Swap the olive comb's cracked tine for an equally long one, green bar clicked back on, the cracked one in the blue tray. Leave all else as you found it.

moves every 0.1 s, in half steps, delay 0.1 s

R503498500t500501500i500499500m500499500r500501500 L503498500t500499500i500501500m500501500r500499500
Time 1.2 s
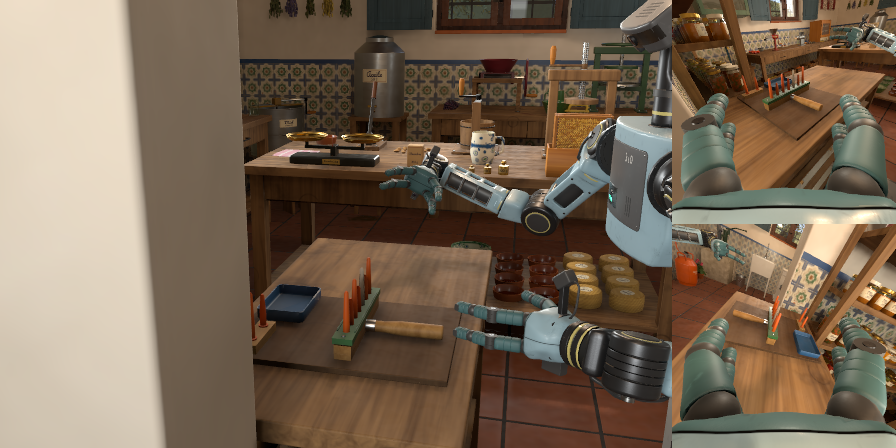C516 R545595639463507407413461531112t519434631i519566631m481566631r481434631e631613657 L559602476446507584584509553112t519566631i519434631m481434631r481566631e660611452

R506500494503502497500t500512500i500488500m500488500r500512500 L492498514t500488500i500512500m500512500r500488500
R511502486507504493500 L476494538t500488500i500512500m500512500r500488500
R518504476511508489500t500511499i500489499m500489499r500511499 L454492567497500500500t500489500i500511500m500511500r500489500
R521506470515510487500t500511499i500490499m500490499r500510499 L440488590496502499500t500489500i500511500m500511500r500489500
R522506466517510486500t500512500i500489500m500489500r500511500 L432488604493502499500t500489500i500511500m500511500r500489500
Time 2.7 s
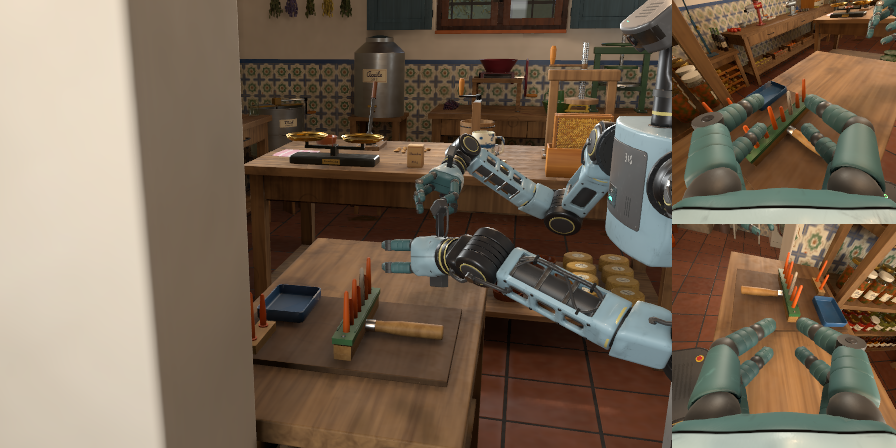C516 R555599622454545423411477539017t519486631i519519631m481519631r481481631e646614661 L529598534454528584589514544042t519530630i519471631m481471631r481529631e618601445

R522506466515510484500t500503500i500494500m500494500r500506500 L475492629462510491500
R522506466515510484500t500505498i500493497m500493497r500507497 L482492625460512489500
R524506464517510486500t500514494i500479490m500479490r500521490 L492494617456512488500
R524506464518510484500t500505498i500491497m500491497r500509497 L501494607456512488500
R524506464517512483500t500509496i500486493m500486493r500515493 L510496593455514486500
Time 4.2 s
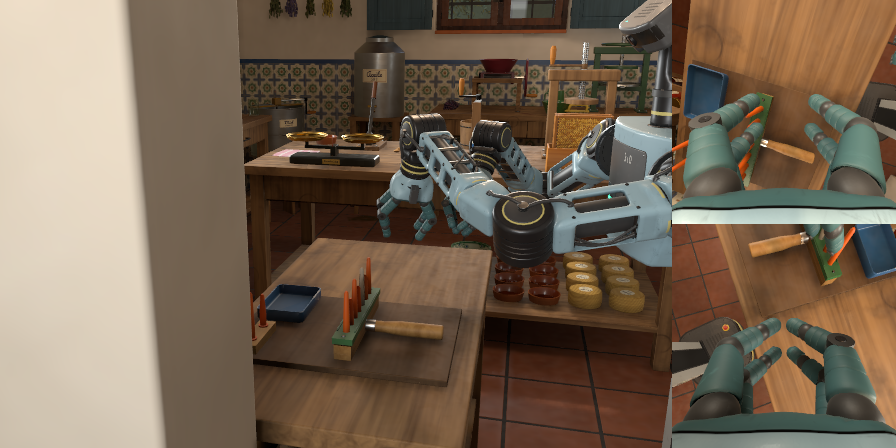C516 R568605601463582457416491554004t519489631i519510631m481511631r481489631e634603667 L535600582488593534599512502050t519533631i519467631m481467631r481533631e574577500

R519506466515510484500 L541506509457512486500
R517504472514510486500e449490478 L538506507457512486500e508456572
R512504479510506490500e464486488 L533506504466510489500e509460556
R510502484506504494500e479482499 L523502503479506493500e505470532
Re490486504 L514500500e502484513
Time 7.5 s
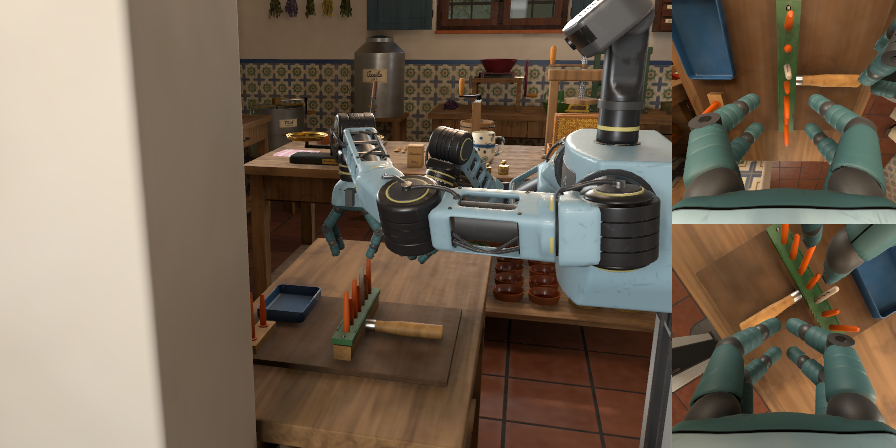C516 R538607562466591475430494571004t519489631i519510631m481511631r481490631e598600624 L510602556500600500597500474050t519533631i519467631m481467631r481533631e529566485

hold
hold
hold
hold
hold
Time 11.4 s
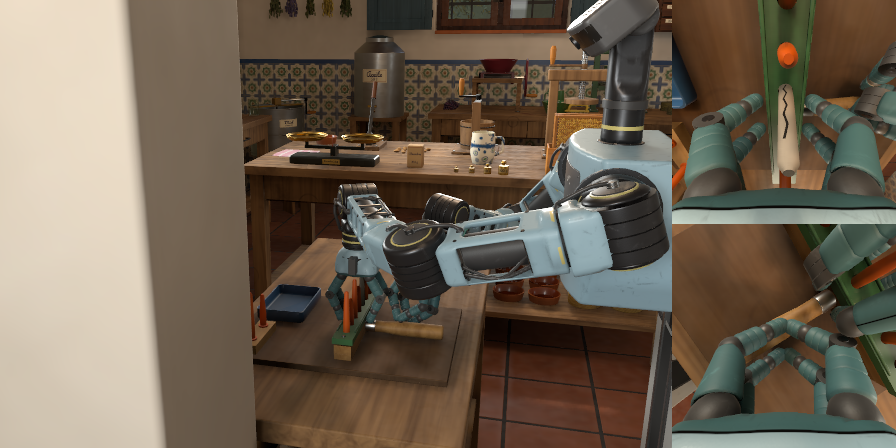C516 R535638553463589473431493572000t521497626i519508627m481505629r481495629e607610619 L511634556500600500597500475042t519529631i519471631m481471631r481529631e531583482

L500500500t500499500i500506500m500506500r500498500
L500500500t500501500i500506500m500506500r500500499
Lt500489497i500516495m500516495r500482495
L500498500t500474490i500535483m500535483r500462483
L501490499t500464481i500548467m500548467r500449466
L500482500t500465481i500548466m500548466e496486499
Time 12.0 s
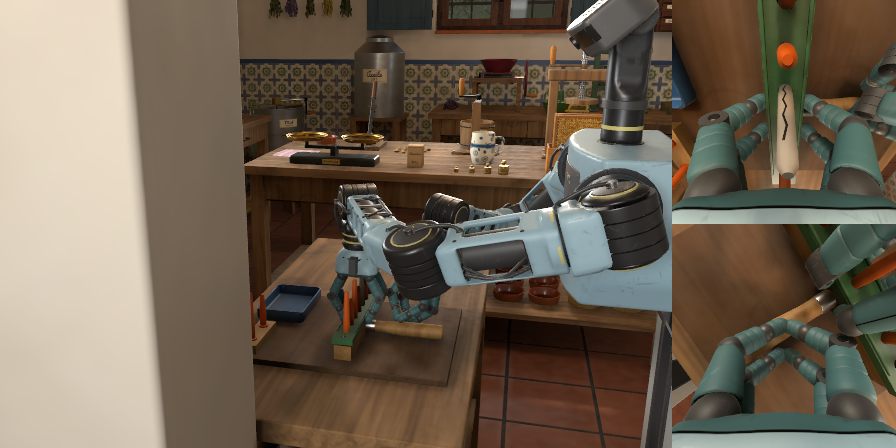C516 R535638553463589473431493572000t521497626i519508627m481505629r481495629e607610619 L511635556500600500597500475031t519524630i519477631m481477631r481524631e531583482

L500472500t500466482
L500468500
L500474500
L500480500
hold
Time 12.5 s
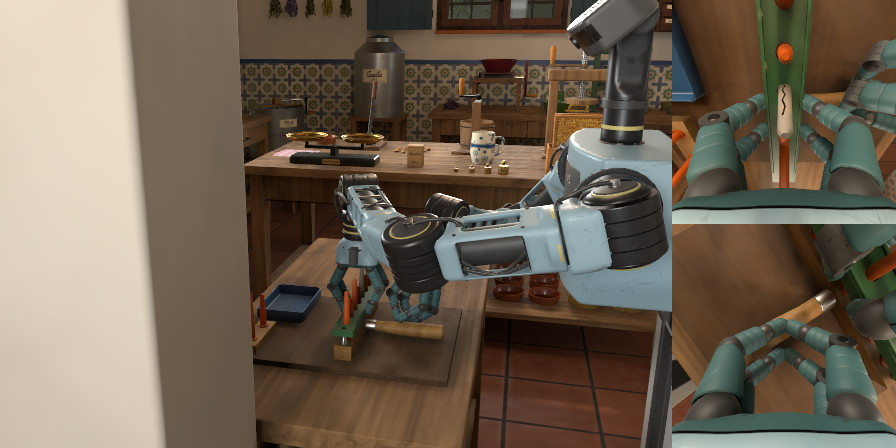C516 R535638553463589473431493572000t521497626i519508627m481505629r481495629e607610619 L511629556500600500597500474030t519523630i519477631m481477631r481524631e530580482

hold
hold
Lt500468484m500548465
L499500499m500547466
R504516501t499506498i500482492m500481489r500518490 L499492499i500546467m500547467
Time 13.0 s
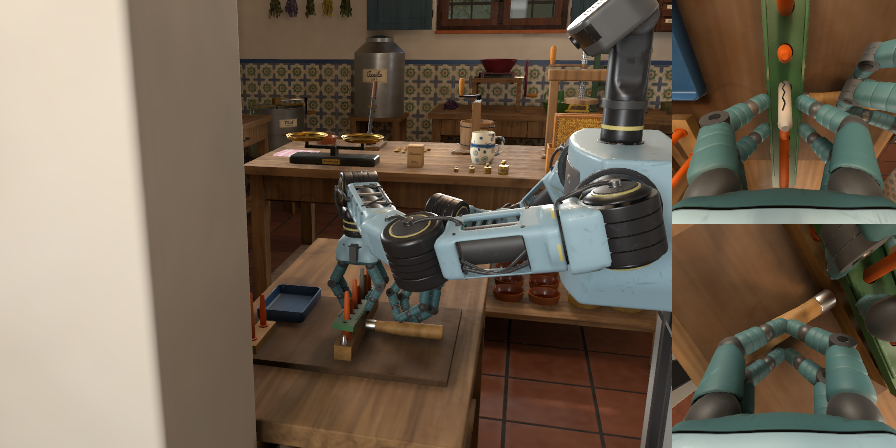C516 R535638553463589473431493572000t521497626i519508627m481505629r481495629e607610619 L512628556500600500597500475024t519519628i519479631m481478631r481524631e530580482

R504490501t499497501i500493498m500493495r500506496 L499468499
R507462501504498493500t499485504i500508502m500510500r500490501 L499444499
R513438507501496496500t499480504i500516503m500518501r500481502 L501426499
R524418515499490499500t498484503i500516503m500517502 L504418496
R543408531497482500500i500511502 L504414493500500503500
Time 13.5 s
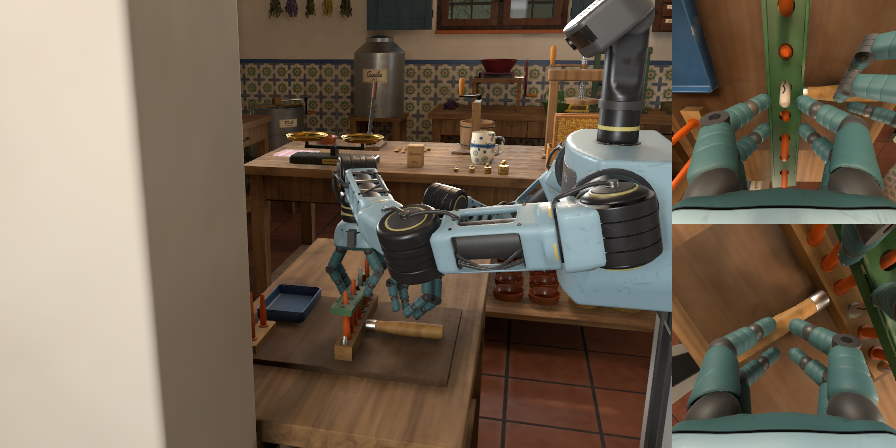C516 R536631554466590473429494571019t520481630i519516630m481516630r481484630e605609619 L511619556500600500597500475024t519519628i519479631m481478631r481524631e530577482

R543402542494472500500 L500422475500500506500e487458482
R519398544492462500500t500499500 L496444435503500514500e474466427
R479404533490456499500 L493470395505500521500e469484383
R429418512489456500500 L491488369506500525500e476500356
R395434496489458500500 L490496359506500525500e488504352
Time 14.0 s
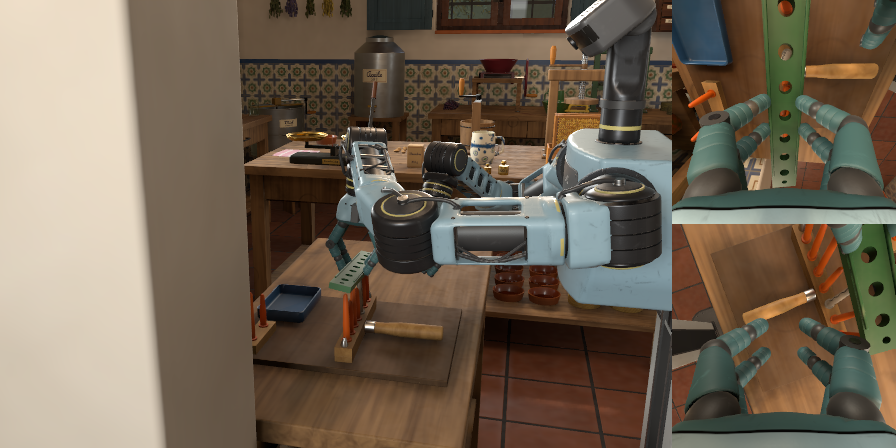C516 R539611562473588461415497553031t519476631i519523631m481524631r481476631e605601626 L510607545491600502596510475024t519519628i519479631m481478631r481524631e526570472

R377446489490460502500 L491498360506500525500
R384460487492464503500 L493498367505500524500
R409482490493472502500 L496498387505500521500
R438502492496480501500 L497498411503500517500
R465510496 L501500445
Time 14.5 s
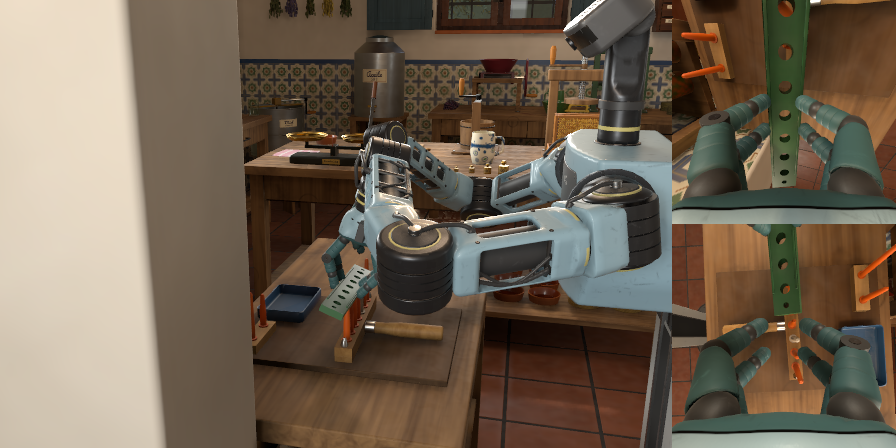C516 R516603560486585450404501528031t519476631i519524631m481524631r481476631e584596617 L507606518473596508593528476024t519519628i519479631m481478631r481524631e525571442

R483510497 L501500470
R494506500500500503500 L501500490499500501500
hold
R501500501
hold
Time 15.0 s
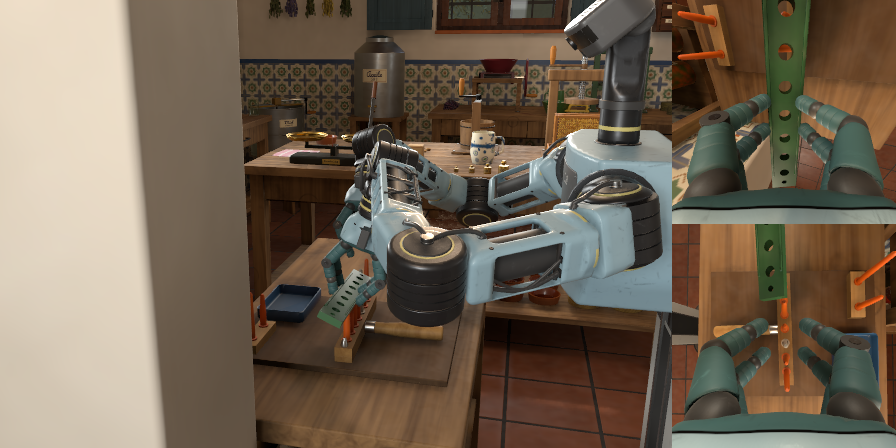C516 R513604560487585449403500525031t519476631i519524631m481524631r481476631e581596615 L506606513470595508592531476024t519519628i519479631m481478631r481524631e528571434

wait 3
R503500500 L504500499
L507500498
hold
L504498499
hold
hold
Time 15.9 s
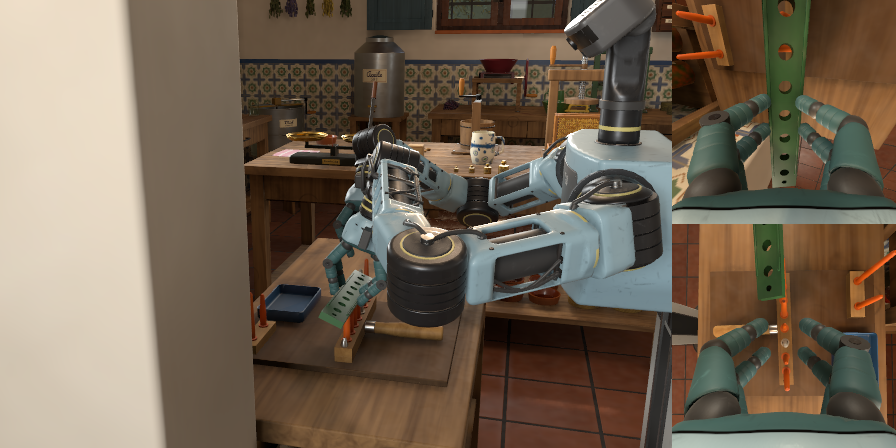C516 R513604560486585449403500526031t519476631i519524631m481524631r481476631e581596615 L507606513470595508592531476024t519519628i519479631m481478631r481524631e528572434

L521502487501500493500
L541506475501500484500
L560514464504502476500
L566526458504502470500
L558550464504502467500
L543572473502500466500
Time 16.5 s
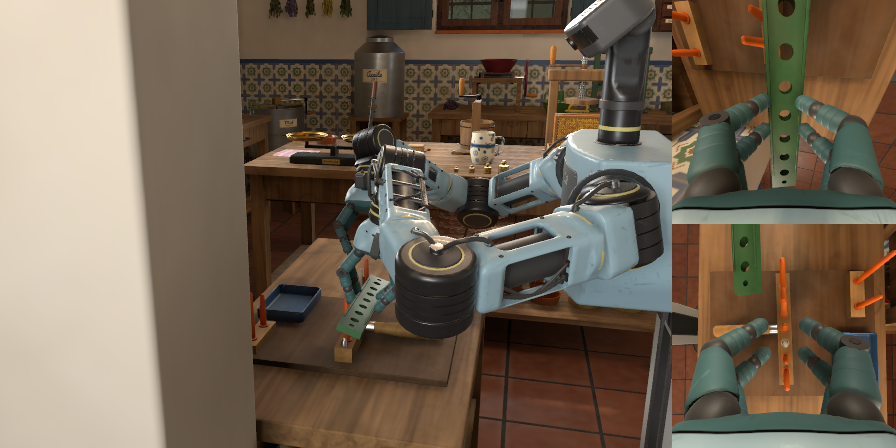C516 R513604560486585449403500526031t519476631i519524631m481524631r481476631e581596615 L515608508481598510595521475024t519519628i519479631m481478631r481524631e530573429

L528590483504500467500
R501500501 L518596487502502469500e520534480
L513594490502502472500i500545469e517530486
L511588491503502475500
L508570494504500482500
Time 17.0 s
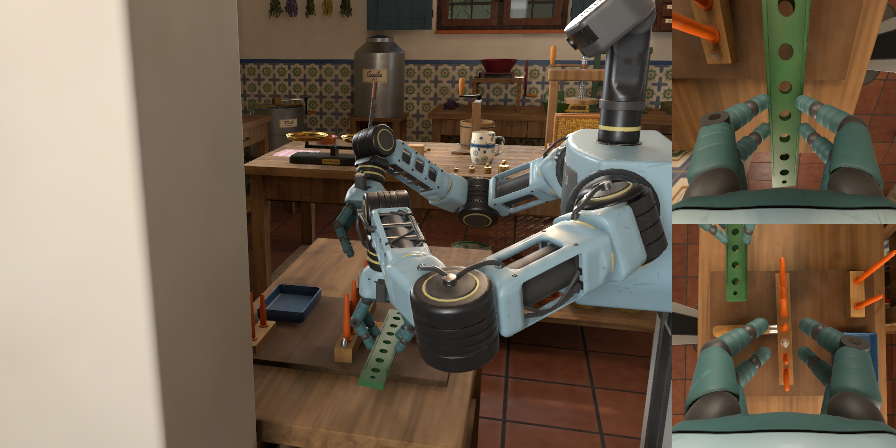C516 R513604560486585449403500526031t519476631i519524631m481524631r481476631e581596615 L522626504504599511597499474024t519519628i519479631m481478631r481524631e535581423

L506554497
L504536499501500496500
L504526499
L503518500
L501512499
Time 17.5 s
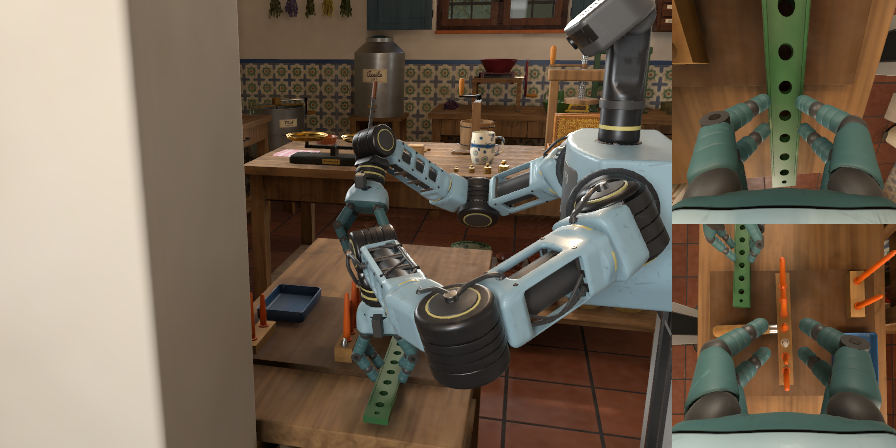C516 R513604560486585449403500526031t519476631i519524631m481524631r481476631e581596615 L523638503513598513596490474024t519519628i519479631m481478631r481524631e537585422

hold
hold
hold
hold
Lt500484494i500527488m500527488r500471488
Lt500499500i500499500m500499500r500499500
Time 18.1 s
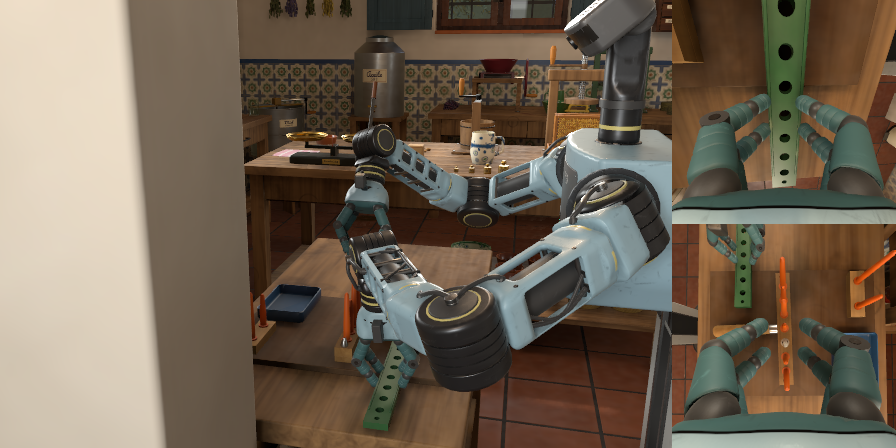C516 R513604560486585449403500526031t519476631i519524631m481524631r481476631e581596615 L523640503513598513596490474024t519519628i519479631m481478631r481524631e537585422

Lt500502500i500498500m500498500r500502500
Lt500504500i500496500m500496500r500503499
Lt500510501i500491500m500492500r500506499
Lt500509502m500492500
Lt500507502m500494500
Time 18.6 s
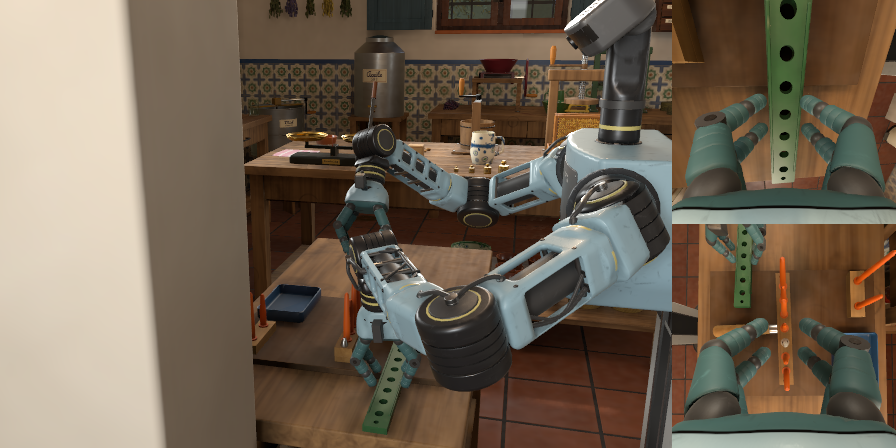C516 R513604560486585449403500526031t519476631i519524631m481524631r481476631e581596615 L523640503513598513596491474033t519524629i519474631m481473631r481529631e537585422

Lm500498500r500501500
Lt500502501
hold
L503502500499500504500t500501500
L504506501493500510500t500501500
L506510503490500516500
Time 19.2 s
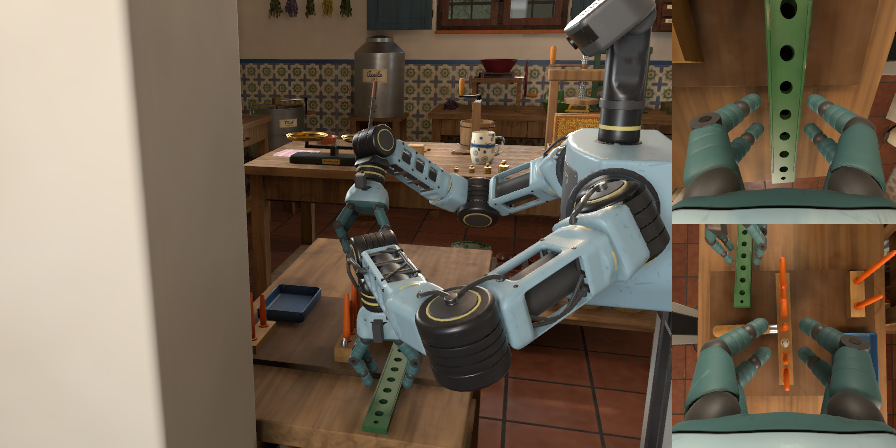C516 R513604560486585449403500526031t519476631i519524631m481524631r481476631e581596615 L523640503512598512596491474047t519532631i519469631m481468631r481532631e537585422

L507512504488500519500
L507510501489500517500
hold
L503500500497500506500
hold
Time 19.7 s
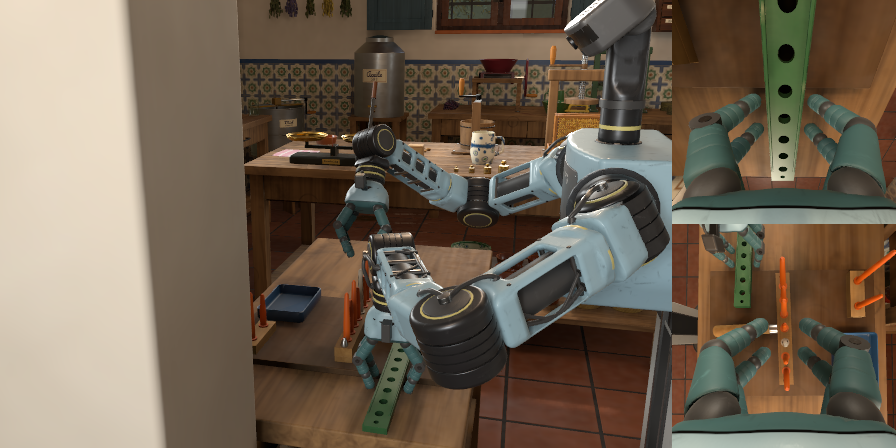C516 R513604560486585449403500526031t519476631i519524631m481524631r481476631e581596615 L523642503502600505597500474047t519532631i519468631m481468631r481532631e536586425

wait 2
L503504500503502500500t500495500i500505500m500505500r500495500
L503508497504502499500
Lt500495500m500505500r500495500
Lt500495500i500505500m500505500r500495500
Lt500495500i500505500m500505500r500495500
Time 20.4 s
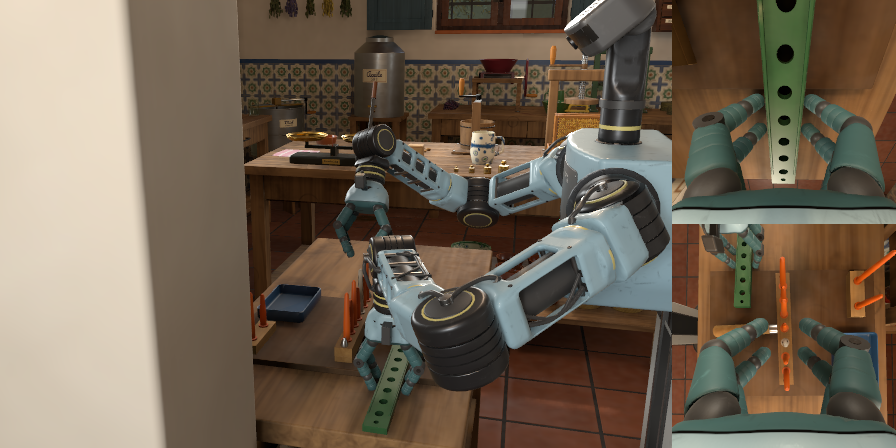C516 R513604560486585449403500526031t519476631i519524631m481524631r481476631e581596615 L523643503502600507596500473039t519528631i519472631m481472631r481528631e536586424

Lt500500501m500505500r500495500
Lt500494499i500510498m500510498r500490498
L503500500t500479492i500530487m500530487r500470487
Lt500467484i500545473m500545473r500455473
L503496500t500465481i500548467m500549467r500452467
L503484500m500548467
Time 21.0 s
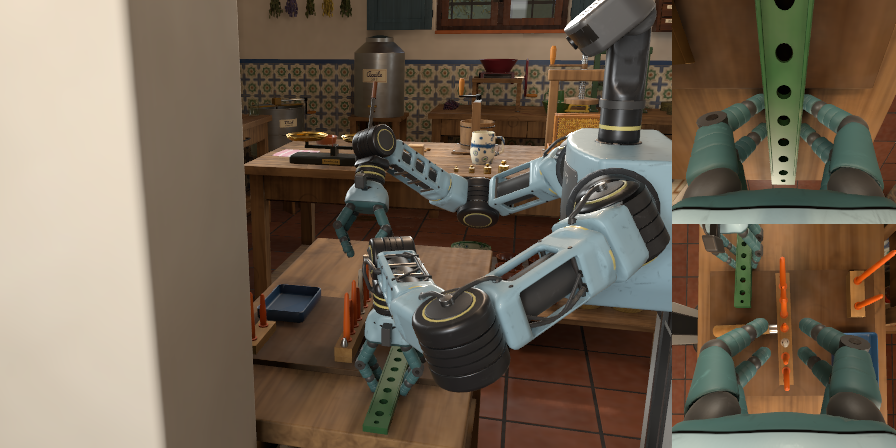C516 R513604560486585449403500526031t519476631i519524631m481524631r481476631e581596615 L524643503502600507596500474031t519523630i519476631m481476631r481523630e536586424

L501464501501500501500i500548467
L500440500500500506500t500467483r500453469
L499416501500498511500
L497396503499498516500
L496382504499496518500e480456509
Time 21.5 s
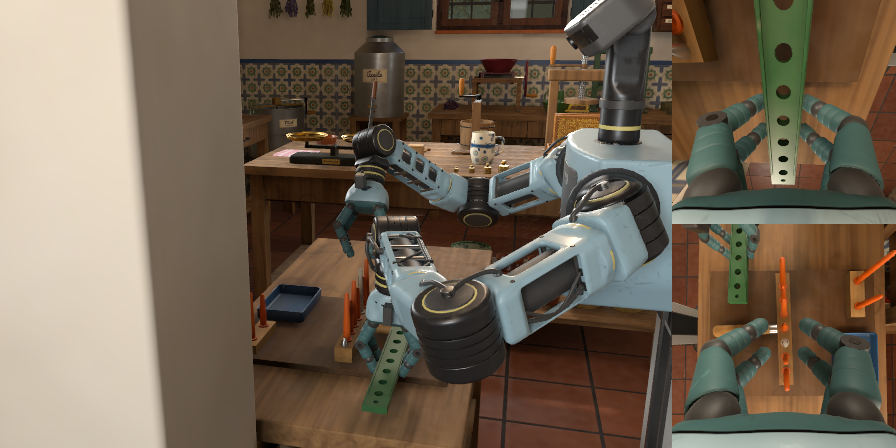C516 R513604560486585449403500526031t519476631i519524631m481524631r481476631e581596615 L523632503498600508596504474030t519523630i519476631m481476631r481523630e536584423

L490380507497496523500e476450516
L480384512497494525500
L472406514499494527500
L466430517499496524500
L473458513499496518500
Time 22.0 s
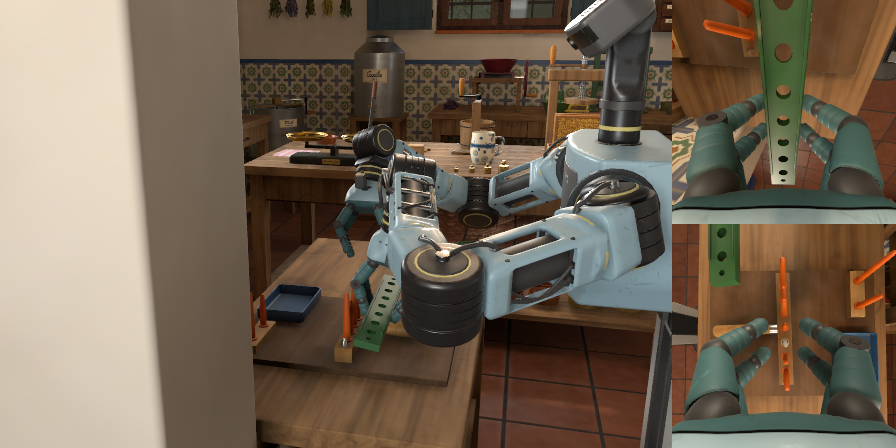C516 R513604560486585449403500526031t519476631i519524631m481524631r481476631e581596615 L519609505481598506595520477030t519523630i519476631m481476631r481523630e531574427

L483478509
hold
L499496501
hold
hold
hold
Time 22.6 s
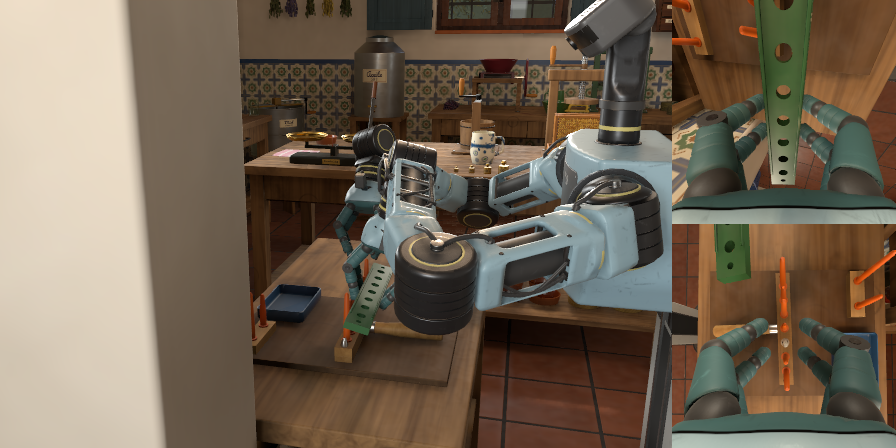C516 R513604560486585449403500526031t519476631i519524631m481524631r481476631e581596615 L515606507475597506594526479030t519523630i519476631m481476631r481523630e529572430

R498512493500498500500
R497526486500494500500
R497538486
R498544490
R501544496
R501540499
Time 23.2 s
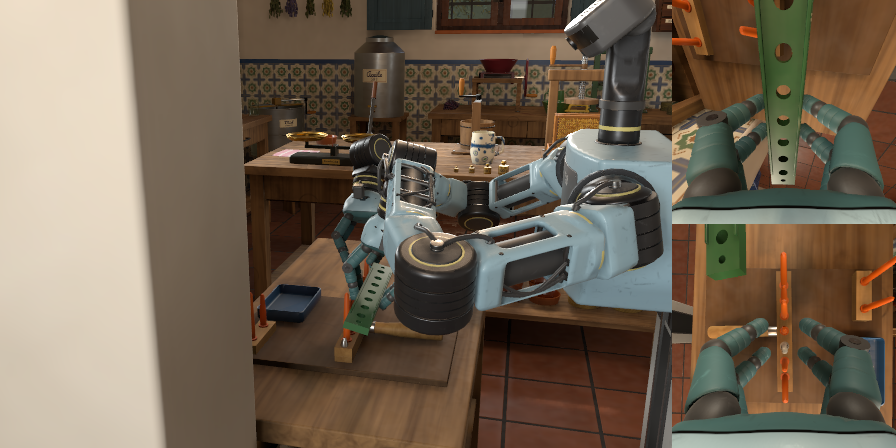C516 R512610558488585449403500523031t519476631i519524631m481524631r481476631e581598614 L515606507475597506594526479030t519523630i519476631m481476631r481523630e529572430

R503528500
hold
hold
hold
hold
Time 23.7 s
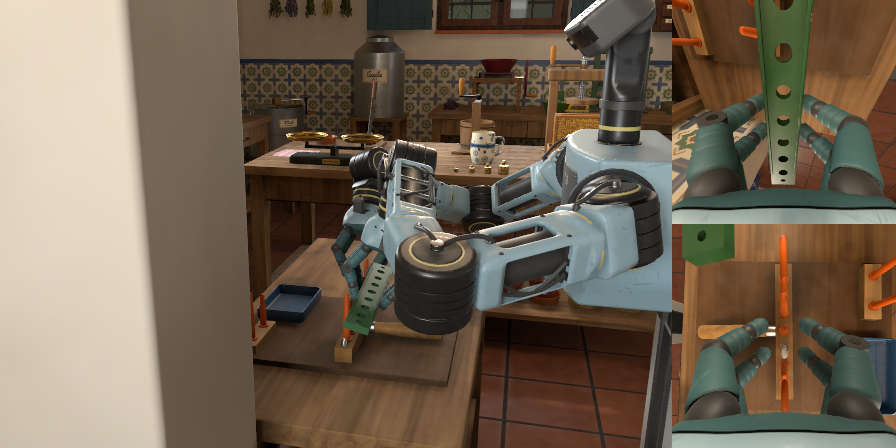C516 R512615558488585448403500523031t519476631i519524631m481524631r481476631e583600614 L515606507475597506594526479030t519523630i519476631m481476631r481523630e529572430

Rm500496501r500504501
hold
Rm500496501r500504501
Rm500496501r500504501
Rm500495500r500505500
Rm500495500r500506500
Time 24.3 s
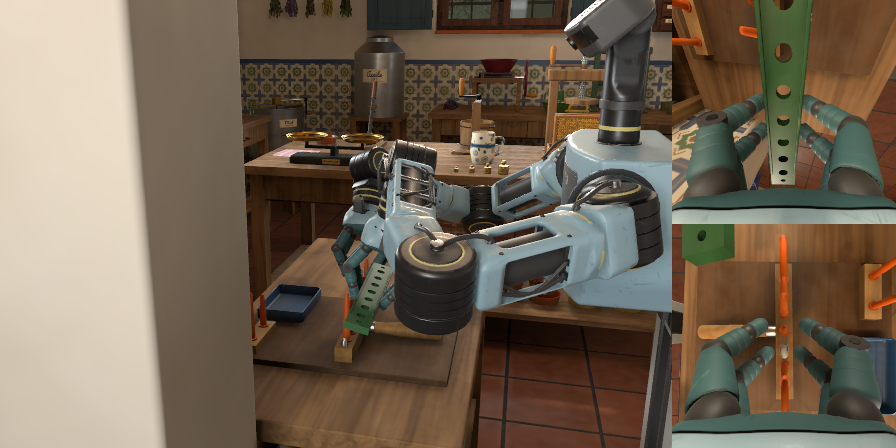C516 R512615558488585448403500523031t519476631i519524631m481519632r481481632e583600614 L515606507475597506594526479030t519523630i519476631m481476631r481523630e529572430

Rm500494500r500506500
Rm500494499r500506499
Rm500493499r500507499
Rr500505499
Rm500495499r500505499
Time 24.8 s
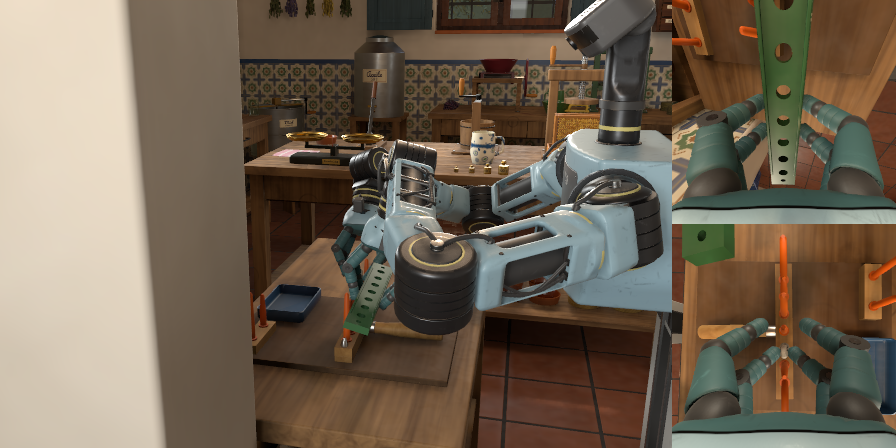C516 R512615558488585448403500523031t519476631i519524631m481512632r481489632e583600614 L515606507475597506594526479030t519523630i519476631m481476631r481523630e529572430

Rm500493498r500507498
Rm500492498r500509497
Rm500491497r500510496
R503488500m500490496
R503468500
R492450503499502501500
R472446509497504503500
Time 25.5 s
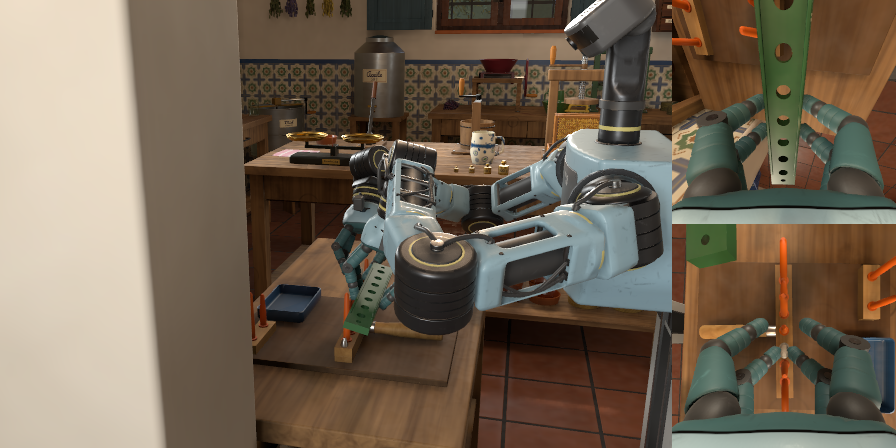C516 R512614558488585449403500523031t519476631i519524631m481511632r481490632e583599614 L515606507475597506594526479030t519523630i519476631m481476631r481523630e529572430

R445456519493510504500
R420474531489518506500 Lt500468484i500548466m500548466
R409490539485526510500
R413500544482532513500
R424504543480534514500
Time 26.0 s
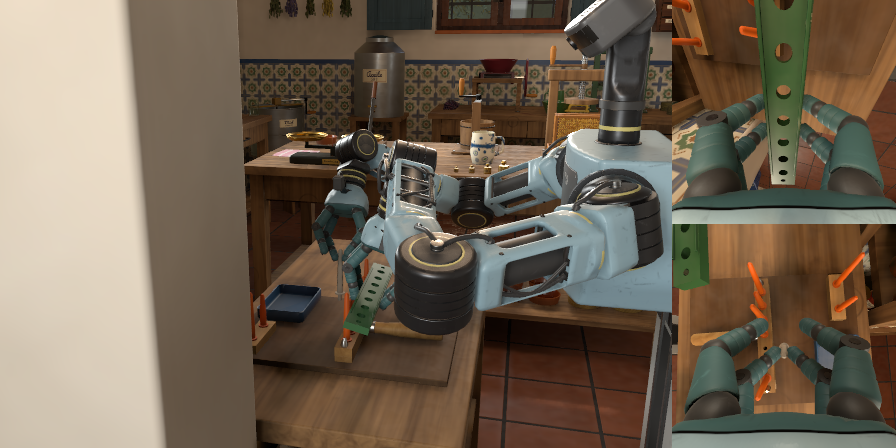C516 R502606562483582446404499529031t519476631i519524631m481511632r481490632e577595611 L515606507475597506594526479030t519523630i519476631m481476631r481523630e529572430

R435506543480536514500
R443506542478538514500
R445508542478538514500
R445508539478538514500
R445508539480538514500
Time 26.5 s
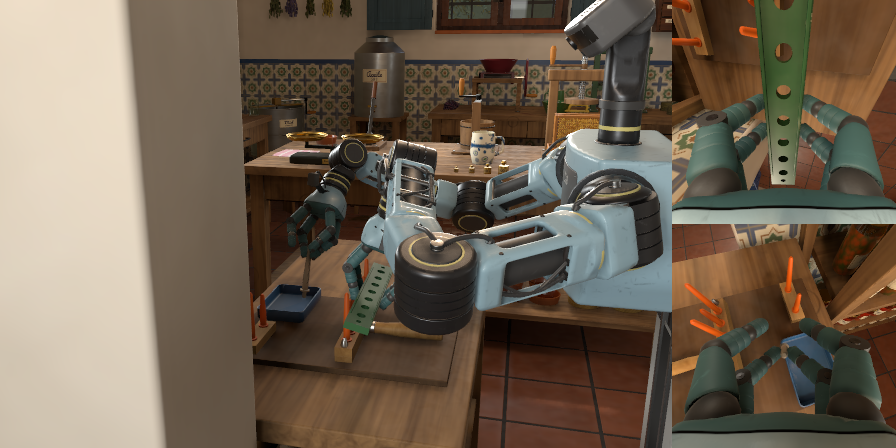C516 R485607572459570441416497554031t519476631i519524631m481511632r481490632e578597611 L515606507475597506594526479030t519523630i519476631m481476631r481523630e529572430

R448506536480538514500
R454508533480536514500
R464506529483528512500
R476504519490518507500
R487500510
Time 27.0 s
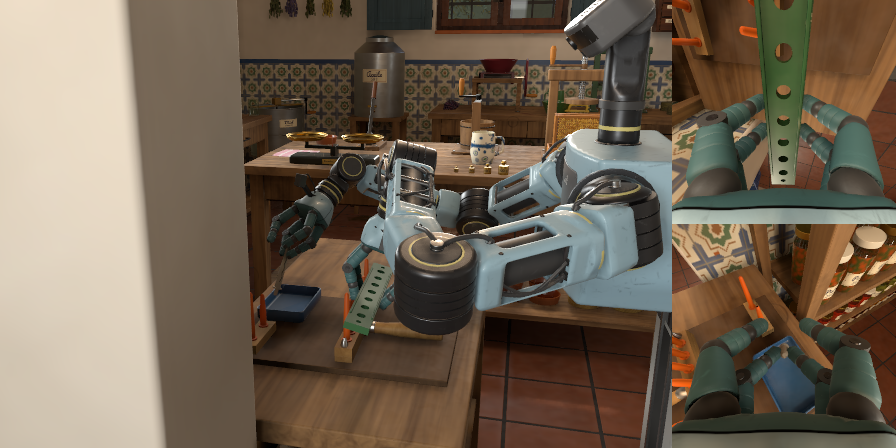C516 R474608578440558444431499573031t519476631i519524631m481511632r481490632e580601610 L515606507475597506594526479030t519523630i519476631m481476631r481523630e529572430

R497500503499504501500
hold
hold
R501520499
R503542497501502501500
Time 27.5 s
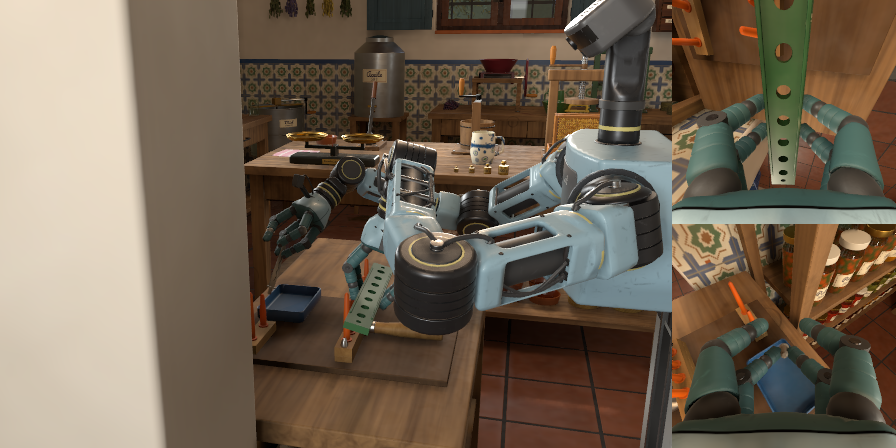C516 R472608581436555446436500576031t519476631i519524631m481510632r481490632e580602609 L515606507475597506594526479030t519523630i519476631m481476631r481523630e529572430

R507558498
R511558503499502501500
R521550512
R527540521e528514514
R531536525
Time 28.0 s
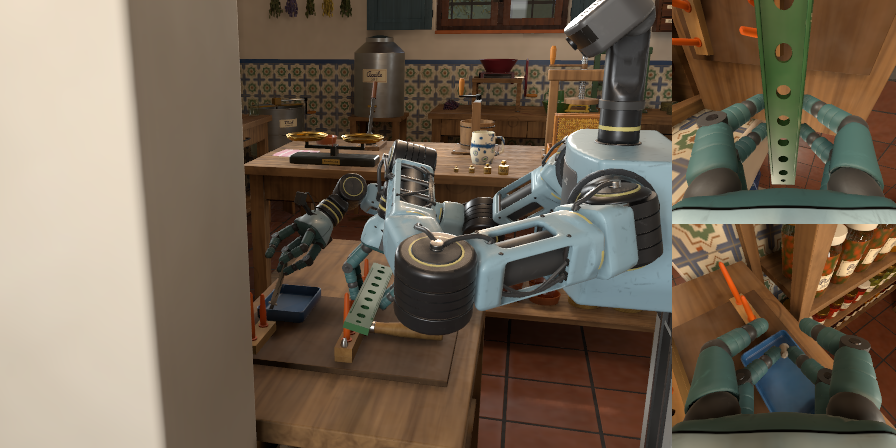C516 R473619581435554446436500577031t519476631i519524631m481510632r481490632e584606608 L515606507475597506594526479030t519523630i519476631m481476631r481523630e529572430

R531538525
R529542522
R526544519
R521546515
R519544512
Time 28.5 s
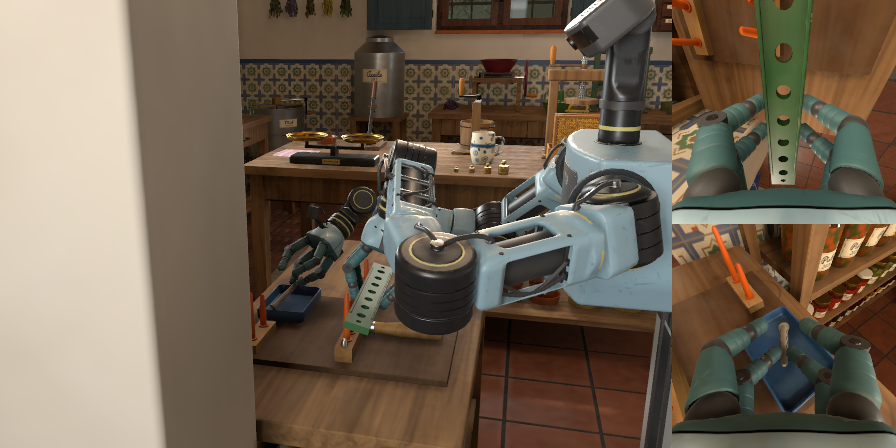C516 R479627586435554446436500577031t519476631i519524631m481510632r481490632e591609611 L515606507475597506594526479030t519523630i519476631m481476631r481523630e529572430

R511532508
hold
R503504500
hold
hold
